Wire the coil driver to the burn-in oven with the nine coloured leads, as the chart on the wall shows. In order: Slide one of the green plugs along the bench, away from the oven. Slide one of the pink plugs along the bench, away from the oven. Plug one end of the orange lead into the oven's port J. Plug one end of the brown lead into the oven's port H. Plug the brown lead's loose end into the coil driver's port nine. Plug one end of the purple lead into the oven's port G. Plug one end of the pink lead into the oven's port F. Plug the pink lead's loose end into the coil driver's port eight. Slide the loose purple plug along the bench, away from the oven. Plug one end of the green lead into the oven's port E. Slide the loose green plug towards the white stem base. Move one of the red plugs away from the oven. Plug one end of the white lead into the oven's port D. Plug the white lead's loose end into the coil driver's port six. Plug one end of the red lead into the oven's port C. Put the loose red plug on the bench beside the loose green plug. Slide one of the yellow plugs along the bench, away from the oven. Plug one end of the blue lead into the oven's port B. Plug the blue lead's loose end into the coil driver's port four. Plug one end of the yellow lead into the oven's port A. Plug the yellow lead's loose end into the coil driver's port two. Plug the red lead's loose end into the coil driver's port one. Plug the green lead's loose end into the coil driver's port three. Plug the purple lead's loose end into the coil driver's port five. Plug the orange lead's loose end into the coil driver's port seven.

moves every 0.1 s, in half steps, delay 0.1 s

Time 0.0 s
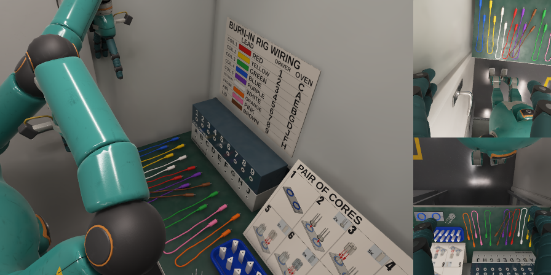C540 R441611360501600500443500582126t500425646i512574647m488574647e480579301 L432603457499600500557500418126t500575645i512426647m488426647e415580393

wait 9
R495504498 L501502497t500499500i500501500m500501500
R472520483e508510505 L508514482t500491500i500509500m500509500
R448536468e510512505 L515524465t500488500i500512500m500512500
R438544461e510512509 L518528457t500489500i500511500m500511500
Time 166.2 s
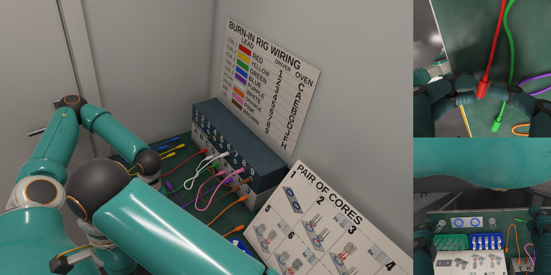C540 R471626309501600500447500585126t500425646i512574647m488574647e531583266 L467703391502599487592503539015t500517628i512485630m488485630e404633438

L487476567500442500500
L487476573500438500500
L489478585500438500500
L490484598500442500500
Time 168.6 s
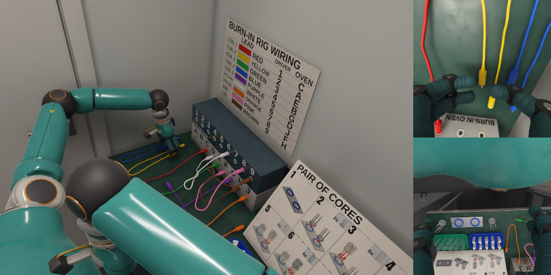C540 R471626309501600500447500585126t500425646i512574647m488574647e531583266 L472697467512599505439503580017t500518629i512484630m488484630e396628436

L503542503
L503538501
L502532499
L500526500
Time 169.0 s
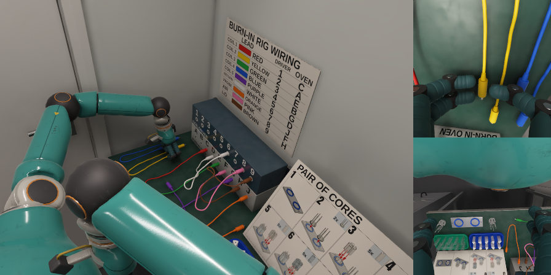C540 R471626309501600500447500585126t500425646i512574647m488574647e531583266 L473705467512599504440504580017t500518629i512484630m488484630e398631437

L498516501
hold
Li500499501
hold
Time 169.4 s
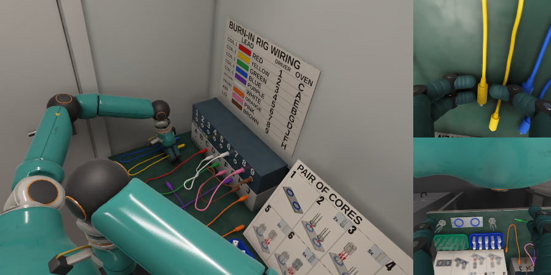C540 R471626309501600500447500585126t500425646i512574647m488574647e531583266 L473708467512599504440504580017t500518629i512484630m488484630e398633437

hold
hold
Lt500495501i500504501m500505501
hold
Lt500495500i500504501m500505500
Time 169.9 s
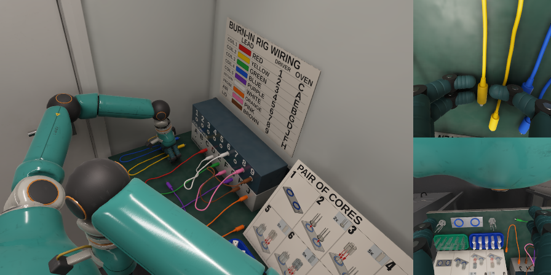C540 R471626309501600500447500585126t500425646i512574647m488574647e531583266 L473708467512599504440504580016t500517629i512484630m488484630e398633437

Lt500496500i500505501m500506500
L501506497t500501499i500505500m500501499
Li500505500
L500508500t500495497i500503498m500505497
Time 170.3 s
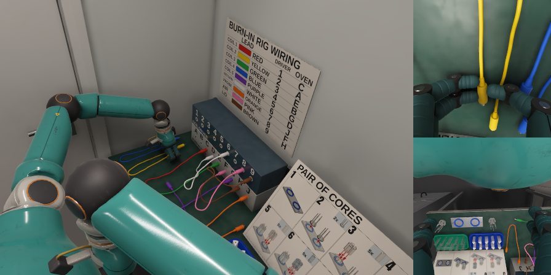C540 R471626309501600500447500585126t500425646i512574647m488574647e531583266 L473707467512599504440504580008t500514630i512489631m488489632e398633437

Lt500488494i500507496m500510495
Lt500483490i500510493m500514492
Li500510494m500513493
L499506498
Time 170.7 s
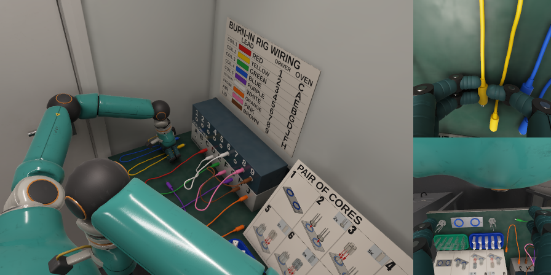C540 R471626309501600500447500585126t500425646i512574647m488574647e531583266 L473708467512599504440504580005t500513628i512491629m488490630e398633437

L499508498
hold
hold
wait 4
L484496487500502500500
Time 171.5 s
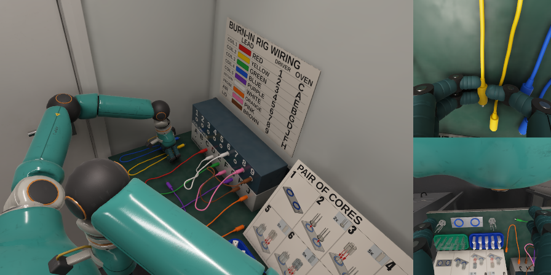C540 R471626309501600500447500585126t500425646i512574647m488574647e531583266 L473708467512599504440504580005t500512628i512491629m488490630e398633437

L467486474501504502500
L449486461500504500500
L439494450500506500500
L433500446498506501500
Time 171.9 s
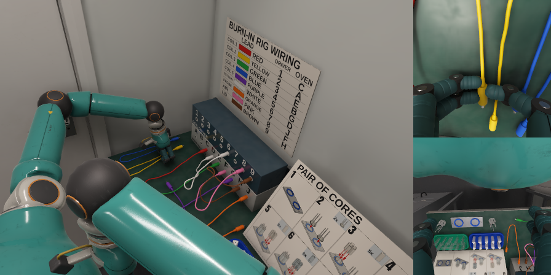C540 R471626309501600500447500585126t500425646i512574647m488574647e531583266 L468706464512599505442503581004t500512628i512492629m488490630e391628435

L433500446498506501500
L433500446500506500500
L435502447500506500500
L446508458498506501500
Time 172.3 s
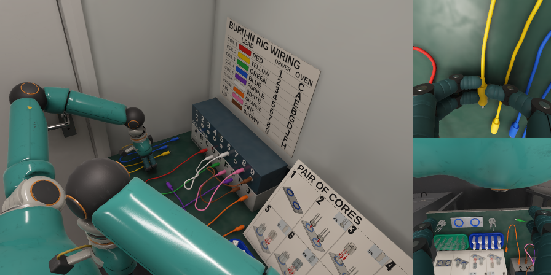C540 R471626309501600500447500585126t500425646i512574647m488574647e531583266 L451706450512599504446503584004t500512629i512492629m488490630e378619429

L461512470
L479510484498502501500
hold
L497504499
